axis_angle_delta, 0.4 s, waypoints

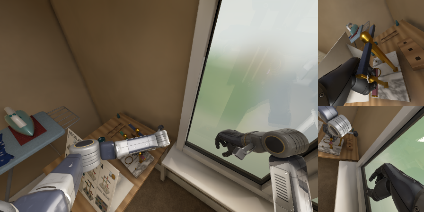R 423 -241 1063, 0 0 -100, 91 42 0, 11, tips 15 29 124, 15 65 125, 6 43 74, -10 40 66, -22 39 60. L 493 150 876, -1 11 -99, -23 -97 -10, 17, tips 15 -29 124, 24 -59 125, 6 -63 125, -10 -41 65, -21 -39 58. Base. Head 4 39. Camera 119 5 1543, 77 6 -63, 7 -100 0

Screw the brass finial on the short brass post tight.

right position: 0.0 0.0 0.0; thumb: 0.0 0.0 0.0; index: 0.0 -0.1 0.0; middle: 0.0 0.0 -0.1; little: 0.1 0.0 -0.1
left position: 0.0 0.0 0.0; rotation: 0.00 0.00 -1.00 35.8; gripper: 0.2; thumb: 0.2 -1.4 -0.4; index: -0.1 0.5 -0.1; middle: -0.1 0.8 -0.3; ring: 0.0 0.0 -0.3; little: 0.1 0.0 -0.3
